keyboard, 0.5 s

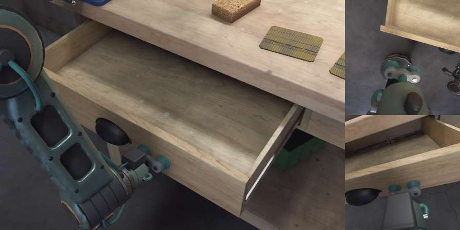R -52 606 461, 55 31 78, 81 1 -58, 40. L -361 434 601, 0 100 0, 81 0 -58, 40. Camera 639, -2 73 69, 100 3 0

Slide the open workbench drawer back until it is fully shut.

R> d55 w77 i7 l6
